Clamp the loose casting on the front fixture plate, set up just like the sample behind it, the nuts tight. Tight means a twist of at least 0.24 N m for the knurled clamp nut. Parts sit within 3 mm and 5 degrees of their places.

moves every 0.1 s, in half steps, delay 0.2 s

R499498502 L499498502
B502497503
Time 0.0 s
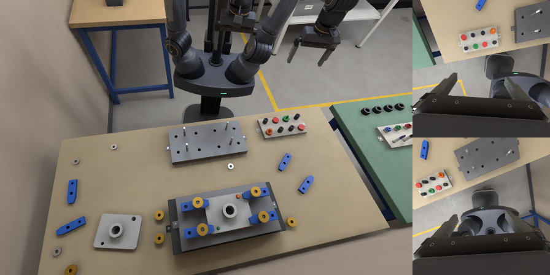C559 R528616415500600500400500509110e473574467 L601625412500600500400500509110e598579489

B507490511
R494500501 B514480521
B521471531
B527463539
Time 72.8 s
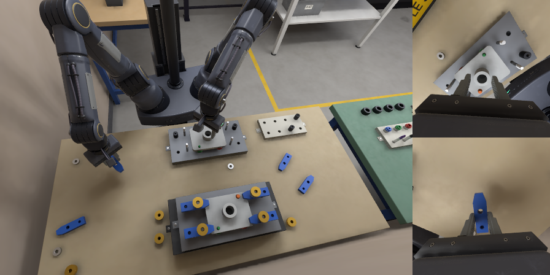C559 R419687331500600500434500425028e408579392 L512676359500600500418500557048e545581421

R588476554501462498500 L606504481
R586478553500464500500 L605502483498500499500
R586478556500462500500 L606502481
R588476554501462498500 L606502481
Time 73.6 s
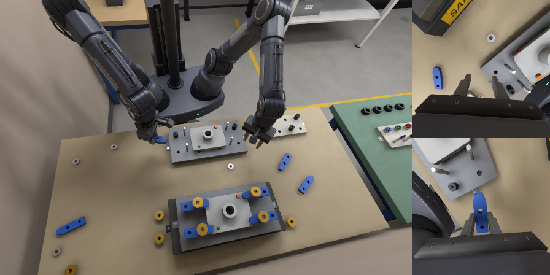C559 R457678354500600500485500401028e407577398 L558677350499600500418500558048e558586421

R577492548500468500500 L603506481
R562502538498474499500 L599512480
R539512525500484497500 L595528482501500498500
R517518514501494498500 L585546485
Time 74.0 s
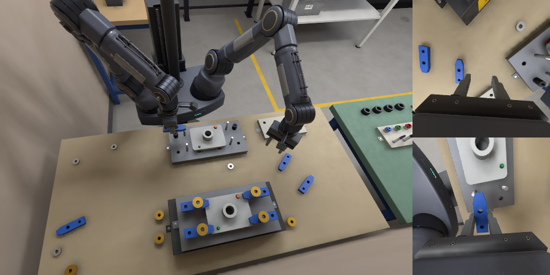C559 R475675365500600500512500401028e415576395 L581679346499600499419500559048e564591417

R503512505 L554560490
R499502502 L524562496
L506550499
L497532500
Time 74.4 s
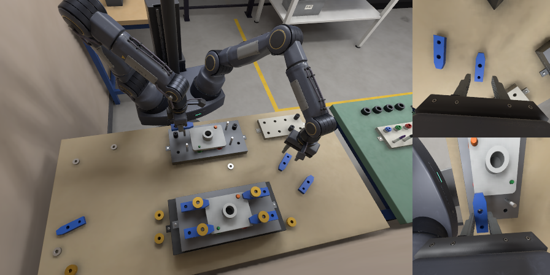C559 R481678368500600500519500402028e419576392 L599688342499600500419499559048e571601410

L497514503
L499504502
hold
hold
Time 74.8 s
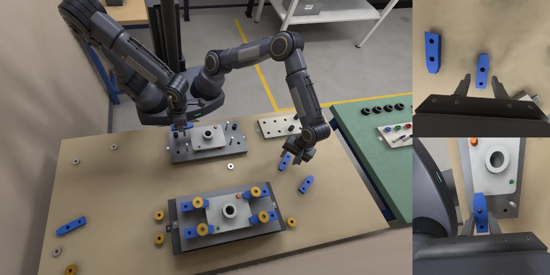C559 R481678368500600500519500402028e419576392 L600696342500600500419500559048e573604407

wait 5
R497498500 L496496502
L494496501
R497498500
hold
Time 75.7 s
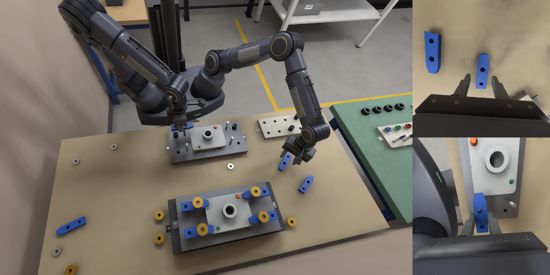C559 R481678368500600500519500402028e419576392 L600696342500600500419500559048e573604407

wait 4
L497500503
R497500503 L499500504500502500500
R497502503 L499502504
R499506502e510498503 L499506504
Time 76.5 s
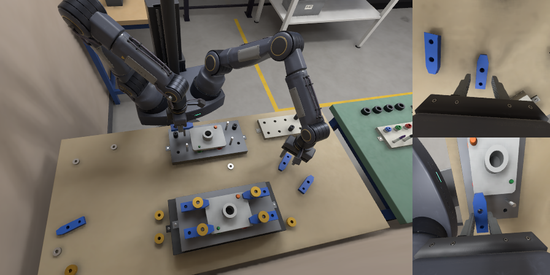C559 R480678368500600500519500402028e419576392 L599697342500600500419500559048e573604407

R497508500 L499508502
R499508502 L499510502
R499508502 L499510502
R499508502 L499510502
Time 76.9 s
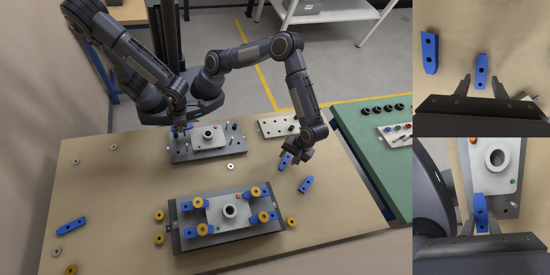C559 R480680368500600500519500402028e421576393 L599698342500600500420500559048e573604407

R496508502 L499508502
R496508502 L499508502
R499508502 L499508502
R499508502 L499510502
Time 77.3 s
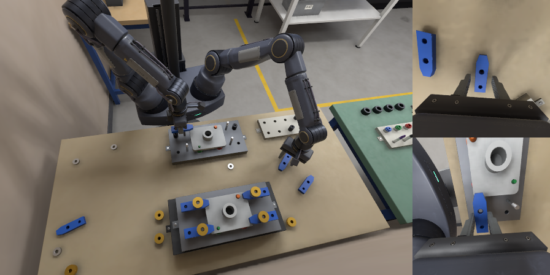C559 R480682368500600500519500402028e422576392 L599701342500600500420500559048e574605407

R499508502 L499508502
R499508502
R499508502
R499508502
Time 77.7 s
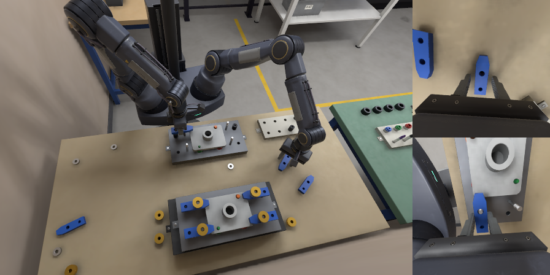C559 R480685368500600500519500402028e424576391 L600703342500600500419500559048e574606406

R499508502
R499508502
R497508500
R497508500
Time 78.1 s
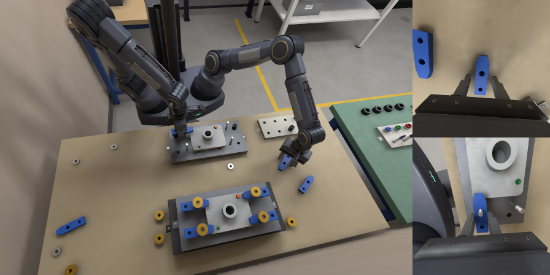C559 R480687368500600500519500402028e425577390 L600703342500600500419500559048e574606406

R497506503
R499498502
hold
hold
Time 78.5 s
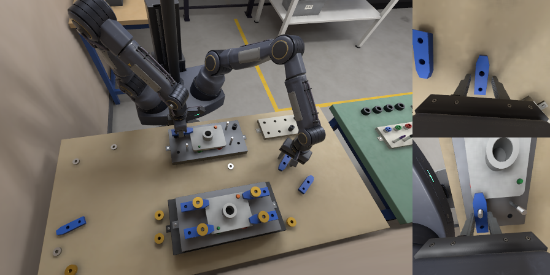C559 R480688368500600500519500402028e426577389 L600703342500600500419500559048e574606406

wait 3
R499500502500500500512 L499498502500500500460
L499498502500500500460
L499498502500500500460
hold
L499498502500500500464
R497498503
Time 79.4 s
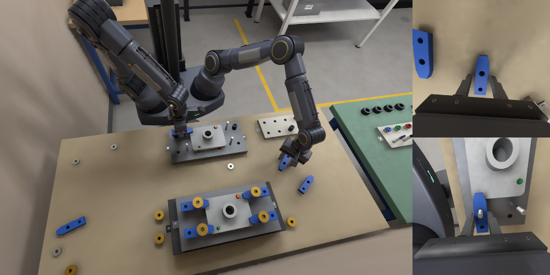C559 R480689368500600500519500402028e426577389 L600703342500600500419500559043e574606406

hold
hold
hold
hold
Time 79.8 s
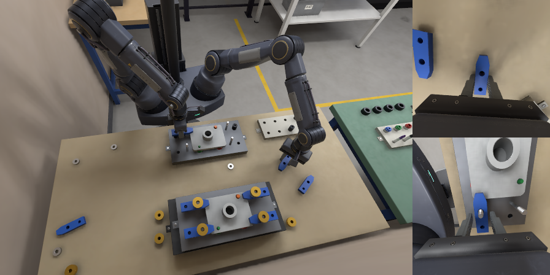C559 R480688368500600500519500402040e426577389 L600703342500600500419500559028e574606406

hold
R494480501 L491482505
R484464497500504500506 L481464510498504499500
R454464493498516499500 L457450524498514499500
R424474489500528500500 L435448538500524500500
R408484486500536500500 L419452545500528500500
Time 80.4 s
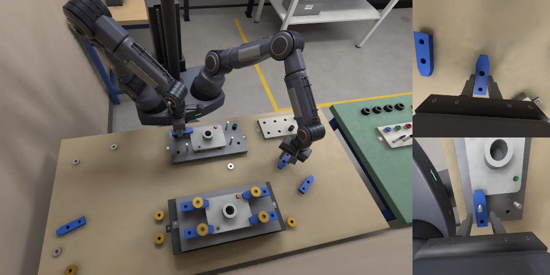C559 R478684367500600500517500401041e423576391 L597698344500600500421500561028e573603408

R405494484500538500500 L415458547500530500500
R405498484500538500500 L415462549502530501500
R405500484499538502500 L415464549502530501500
R405500484499538502500 L415464549500528500500
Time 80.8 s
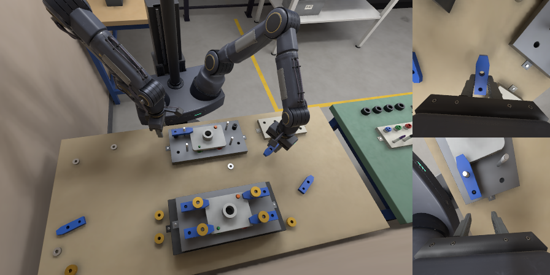C559 R461681364501600500493500400046e407577400 L582690352501600499434501575028e567592419

R407500483502536501500 L415464549500528500500
R406500482502536501500 L414464551502530501500
R406500482499536502500 L415466549502530501500
R406502485499538502500 L415470549502530501500
